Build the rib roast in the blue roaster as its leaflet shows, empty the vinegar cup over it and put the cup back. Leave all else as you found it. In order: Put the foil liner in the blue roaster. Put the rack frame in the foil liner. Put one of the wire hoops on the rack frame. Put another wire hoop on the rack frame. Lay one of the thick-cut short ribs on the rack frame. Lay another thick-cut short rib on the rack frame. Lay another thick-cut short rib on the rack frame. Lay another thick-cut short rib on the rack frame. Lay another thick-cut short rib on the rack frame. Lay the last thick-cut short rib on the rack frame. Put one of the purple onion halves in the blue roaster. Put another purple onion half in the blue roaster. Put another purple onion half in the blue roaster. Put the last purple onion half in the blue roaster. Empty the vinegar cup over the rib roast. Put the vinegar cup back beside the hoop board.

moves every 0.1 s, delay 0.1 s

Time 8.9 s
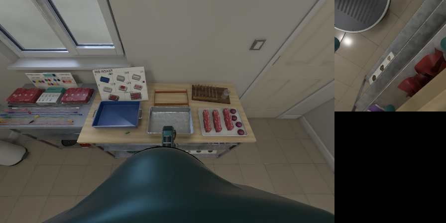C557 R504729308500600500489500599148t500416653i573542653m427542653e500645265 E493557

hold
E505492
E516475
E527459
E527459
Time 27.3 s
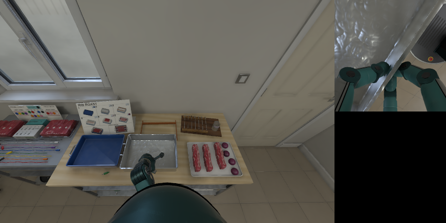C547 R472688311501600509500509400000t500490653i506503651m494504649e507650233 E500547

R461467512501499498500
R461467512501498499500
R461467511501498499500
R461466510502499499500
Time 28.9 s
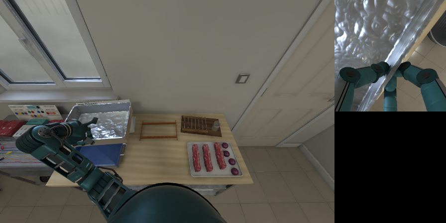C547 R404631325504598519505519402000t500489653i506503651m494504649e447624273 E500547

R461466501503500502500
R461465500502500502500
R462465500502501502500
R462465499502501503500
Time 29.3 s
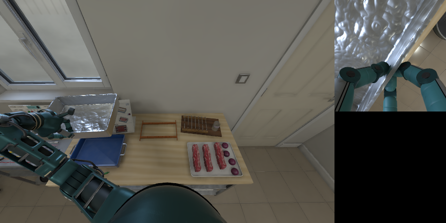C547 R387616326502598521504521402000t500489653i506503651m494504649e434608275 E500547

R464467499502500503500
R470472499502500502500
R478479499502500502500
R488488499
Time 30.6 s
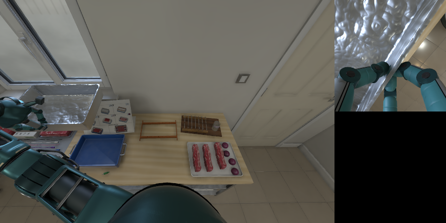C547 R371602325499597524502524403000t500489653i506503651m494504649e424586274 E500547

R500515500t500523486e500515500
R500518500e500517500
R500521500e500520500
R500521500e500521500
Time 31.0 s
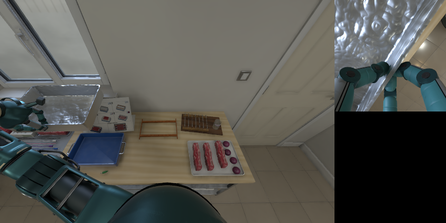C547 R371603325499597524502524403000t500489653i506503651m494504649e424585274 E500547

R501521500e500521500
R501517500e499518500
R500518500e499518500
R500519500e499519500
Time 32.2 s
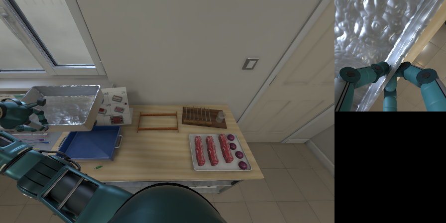C547 R371603325499597524502524403000t500489653i506503651m494504649e424586274 E500547

R500517500e499517500
R500517500e499517500
R500517500e500517500
R501517500e500517500
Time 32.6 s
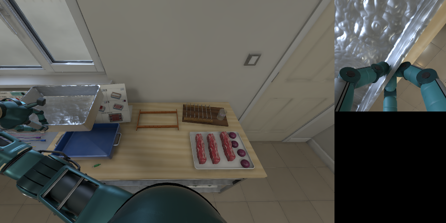C547 R371603325499597524502524403000t500489653i506503651m494504649e424586274 E500547

R501515500e499516500
R500516500e499516500
R500516500e499516500
R500517500e500517500
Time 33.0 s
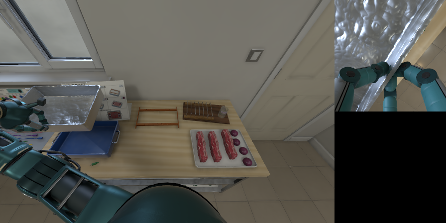C547 R371603325499597524502524403000t500489653i506503651m494504649e424586274 E500547

R501517500e499518499
R501518500e499518500
R500517500e499517500
R500517500e499517500
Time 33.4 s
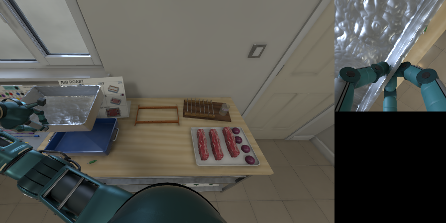C547 R371603325499597524502524403000t500489653i506503651m494504649e424586274 E500547

R500518499e499518500
R500517499e499517500
R500517500e499517500
R501518500e499519500
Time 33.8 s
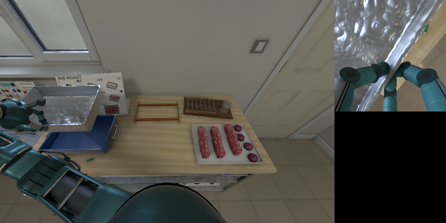C547 R371603325499597524502524403000t500489653i506503651m494504649e424586274 E500547

R501519500e499520500
R500521500e500520500
R500517500e500517500
R500515500e499515500
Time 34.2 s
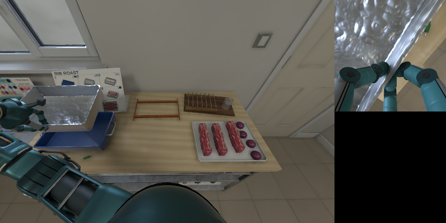C547 R371604325499597524502524403000t500489653i506503651m494504649e424586274 E500547

R501516500e499517501
R501519500e499519500
R500518500e499518500
R500518500e499518500
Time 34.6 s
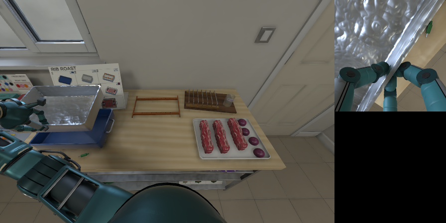C547 R371603325499597524502524403000t500489653i506503651m494504649e424586274 E500547

R500518500e499518500
R500519500e500519500
R500517500e499518500
R501515500e498517500
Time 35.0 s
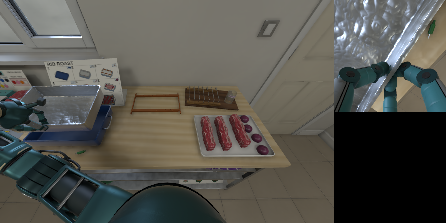C547 R371603325499597524502524403000t500489653i506503651m494504649e424586274 E500547

R501511500e499514501
R500508500e498508500
hold
R500502499
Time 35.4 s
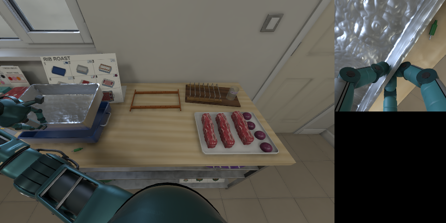C547 R371601325499597524502524403000t500489653i506503651m494504649e423585274 E500547

hold
hold
hold
R497503502497501502500
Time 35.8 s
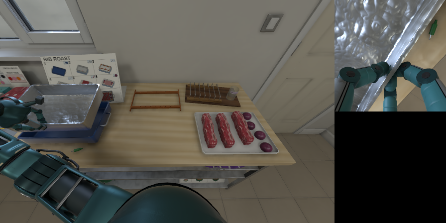C547 R371601325499597524502524403000t500489653i506503651m494504649e423586274 E500547

R495506503494502504500
R495509503494502503500
R498511502497501502500
R500511500
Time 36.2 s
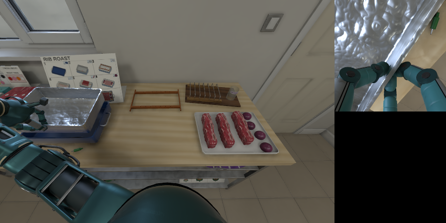C547 R369604326496598517499517402000t500489653i506503651m494504649e424584276 E500547

R502509499
R504506498
R506503498
R506502498500500499500
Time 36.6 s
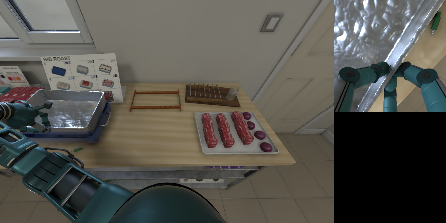C547 R370608325495598517499517402000t500489653i506503651m494504649e425587276 E500547

R504503497500500498500
R501504497500500498500
R499505497500500498500
R498506499499500498500
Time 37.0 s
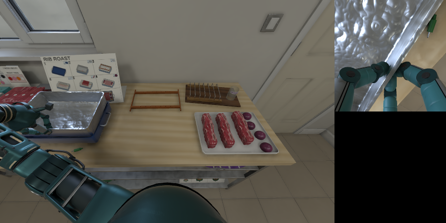C547 R371609324497598517500517401000t500489653i505503651m494504649e425589275 E500547

R498506500
R498507502498500499500
R499509502497500499500
R499512504497500500500
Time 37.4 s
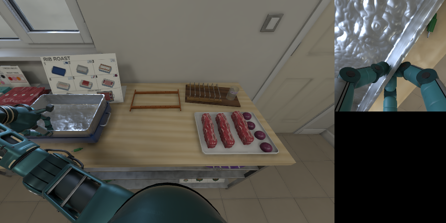C547 R370612324500599514500514401000t500489653i505503651m494504649e425588275 E500547

R499516504496500500500
R499519504495500500500
R499518503495500500500
R500511502
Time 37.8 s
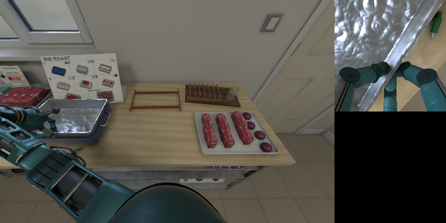C547 R370620326500600508500508400000t500490653i505503651m494504649e426587278 E500547

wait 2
Rt500512494i488493492m509495494
Rt500499500i499500500m501500500
Ri501500500m499500500
R500504501t500498500i501501500m499501500
Ri502501500m498501500
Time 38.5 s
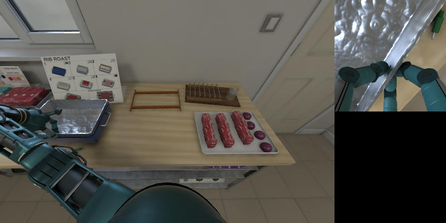C547 R370621326500600506500506400002t500488653i506503651m493504649e426587279 E500547

Rt500498499i503502500m498501500
Rt500491499i512507501m491505501
Rt500487500i519511502m484509503
Ri521512503m483510503
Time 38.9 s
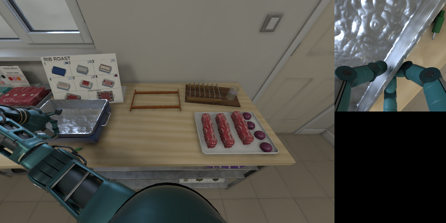C547 R370621326500600506500506400007t500484652i508504649m490506649e426587279 E500547

Rt500495500i519511503m483510503
Ri515509503m486508503
Ri508504502m488507503
Ri496498501m494503502
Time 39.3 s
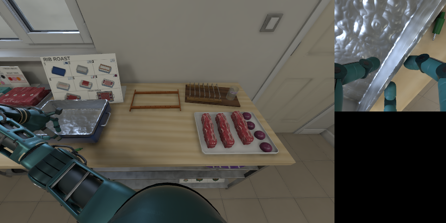C547 R370621326500600506500506400042t500474652i529517652m475514651e426587279 E500547

Ri492495500m505497500
Rm509495499
Rm508495499
Ri498499500
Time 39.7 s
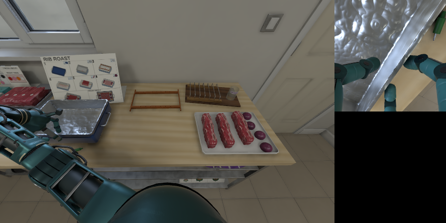C547 R370622326500600506500506400040t500474652i525514653m473516653e426588279 E500547

hold
R500493500
R500482500m502499500
R500475500m501499500
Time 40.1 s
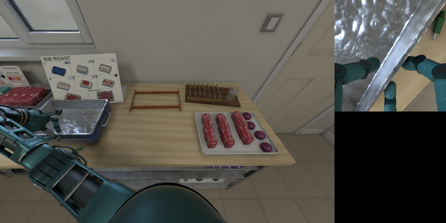C547 R370621326500600506500506400036t500474652i523513653m477513652e426587279 E500547

R501474500
R501480500
hold
hold
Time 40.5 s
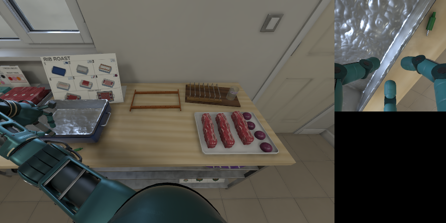C547 R370611326500600506500506400035t500474652i523513653m478513652e425581279 E500547

hold
R500500500
R500497500t500497500i502501500m497502500
R500483500500500501500t500491500i507504500m492504500
R500467500501500502500t500486500i512507500m488507500
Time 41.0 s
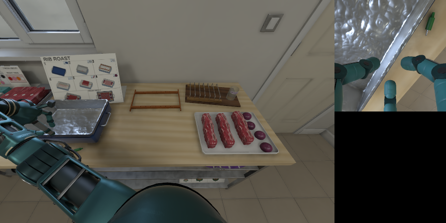C547 R370610326500600506500506400036t500474652i523513653m477513652e425580279 E500547

R500454500502500503500t500483500i515509500m485509500
R500448499502500503500t500482500i516509500m484509500
R501445499502500503500t500482500i516509500m484509500
R501445499502500502500t500482500i516509500m484509500
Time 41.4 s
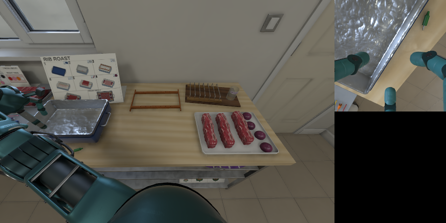C547 R370592326496600509500509400071t500455652i538522653m462522652e423570280 E500547

R500446500502500502500t500487500i513507499m487507500
R501447501503501504500
R508456505503505510500
R514465509503508516500
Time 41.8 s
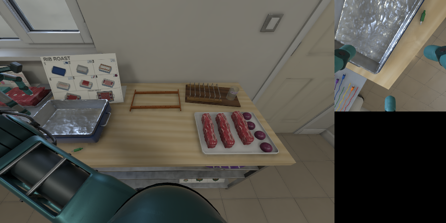C547 R370569326492599512499512401108t500437653i553531652m446531653e424551279 E500547

R518476513503510520500
R521488515503512523500
R524498515503514525500
R527502517503516528500
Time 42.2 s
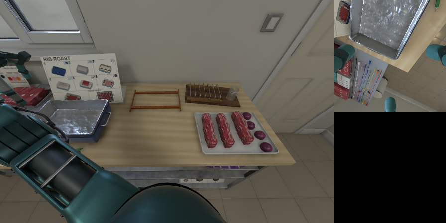C547 R376557331467592520481514403110t500437653i555532652m445532653e426561284 E500547

R532503521502519533500
R537504524501521537500
R540504526501521539500
R540504527500520540500
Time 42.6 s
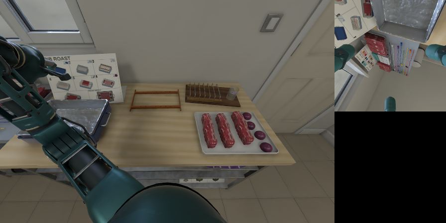C547 R389557340435567537451501413110t500437653i555532652m445532653e433582293 E500547

R541503527497519540500
R542503527494519540500
R543503526492518541500
R543503526490517541500
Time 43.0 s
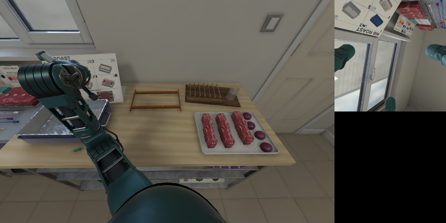C547 R406557352421524557438463430110t500437653i555532652m445532653e448602299 E500547

R543502525489516541500
R544501524489515541500
R545501523489514541500
R545501523487514541500
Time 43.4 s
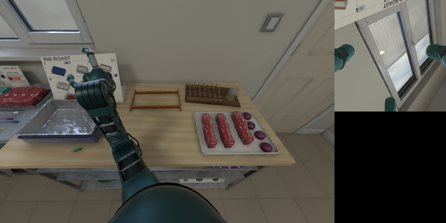C547 R425557363434488574460422452110t500437653i555532652m445532653e463615302 E500547

R545501522486513541500
R546500520485513541500
R547500519484513540500
R547499518483513540500
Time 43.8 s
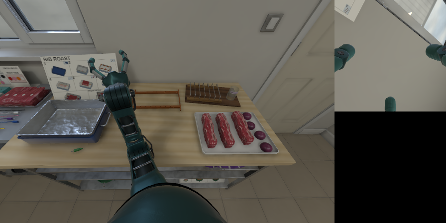C547 R445557373463473589508404474110t500437653i555532652m445532653e474620303 E500547

R548499518482513539500
R548499517481514539500
R549498515481514539500
R549498514480515538500
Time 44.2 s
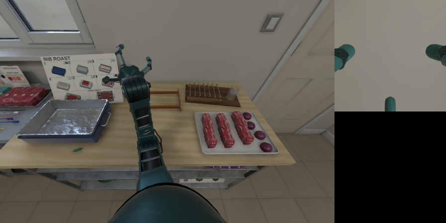C547 R466557381495486599558419492110t500437653i555532652m445532653e483616310 E500547

R549497513479516537500
R549497513479517536500
R549497512478517535500
R548497511476518534500
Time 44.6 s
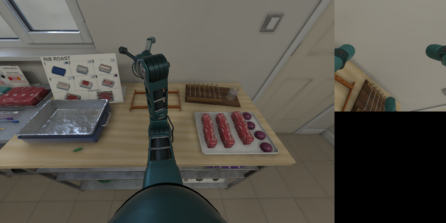C547 R488557387517520596591459492110t500437653i555532652m445532653e495603320 E500547

R548497510474520532500
R546497509473520529500
R544497509471520526500
R541498509471519523500
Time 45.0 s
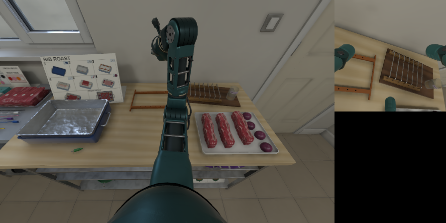C547 R509557391522564574596499472110t500437653i555532652m445532653e511584327 E500547

R534499508475517518500
R528500506479514515500
R525502506481513513500
R524517505481512512500
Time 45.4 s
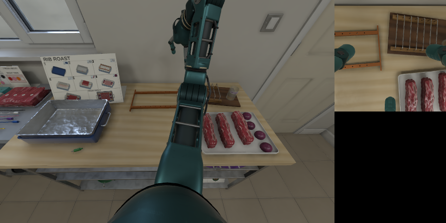C547 R524557393514591538584509447110t500437653i555532652m445532653e522561327 E500547

R521536505482510511500
R513549505486506507500
R505554503492502502500
R500557502495500500500
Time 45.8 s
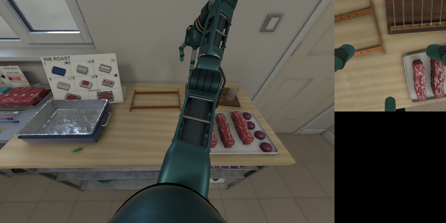C547 R532570394502599511574506433110t500437653i555532652m445532653e527552324 E500547

R499556501496500500500
R500554501496500501500
R500552500496500501500
R500544500496500501500
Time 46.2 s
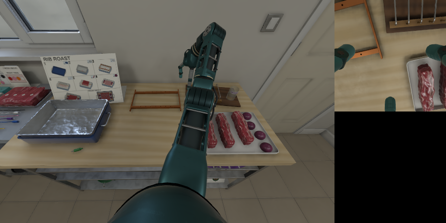C547 R532594394501600504574502433110t500437653i555532652m445532653e527569325 E500547

R500534500
R500519500499500500500
R500507500
hold
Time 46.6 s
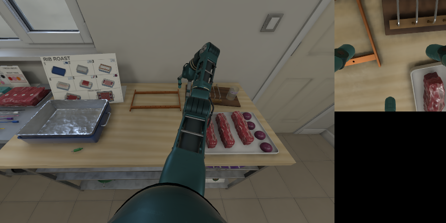C547 R532609394500600500574500433110t500437653i555532652m445532653e527577324 E500547

hold
hold
B500500501
B496500508
B488500523
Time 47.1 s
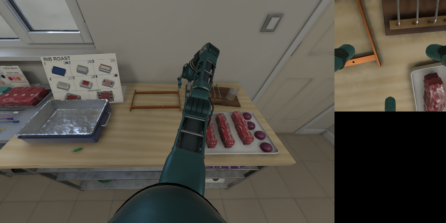C547 R532609394500600500574500433110t500437653i555532652m445532653e527577324 E500547

R499499499 B479499541
R498497498 B472499556
R497498498 B468498564
R499499499 B466498567
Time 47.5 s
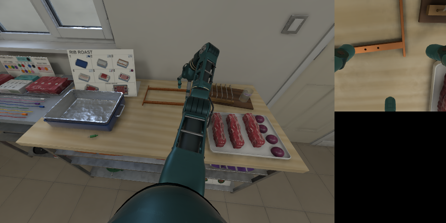C547 R532609394500600500574500433110t500437653i555532652m445532653e529577326 E500547

B467498564
B471498556
B477499544
R501501501 B485499528
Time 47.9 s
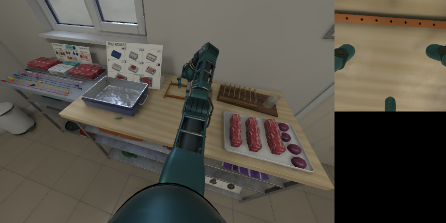C547 R531608394500600500574500433110t500437653i555532652m445532653e528577326 E500547

hold
R503502501
hold
hold
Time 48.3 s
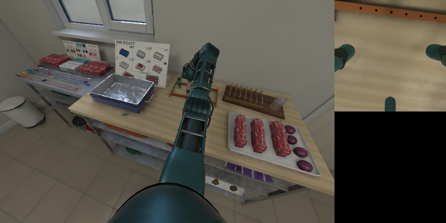C547 R532609394500600500574500433110t500437653i555532652m445532653e526577324 E500547

hold
hold
hold
hold
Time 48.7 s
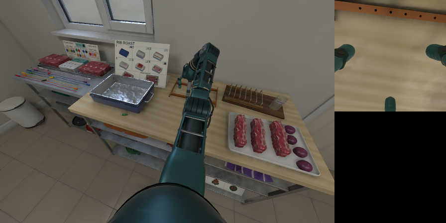C547 R532609394500600500574500433110t500437653i555532652m445532653e527577325 E500547

B505500500
B517500499
B532500499
B545500500
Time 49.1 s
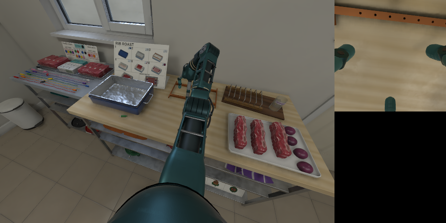C547 R532608395500600501574500433110t500437653i555532652m445532653e526578324 E500547

B553500500
B554500500
B548500499
B537500499
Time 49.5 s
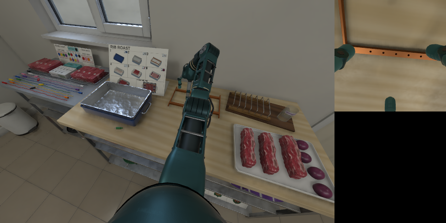C547 R532609394500600500574500433110t500437653i555532652m445532653e527577321 E500547

B522500499
B510500496
B509500482
R501498498 B516500465
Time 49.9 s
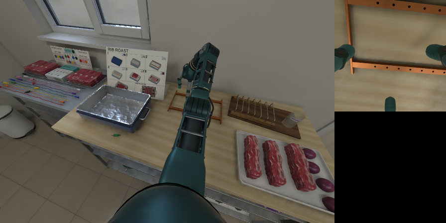C547 R532609394500600500574500433110t500437653i555532652m445532653e526577324 E500547

B522499457
R502504504 B520500462
B512500479
hold
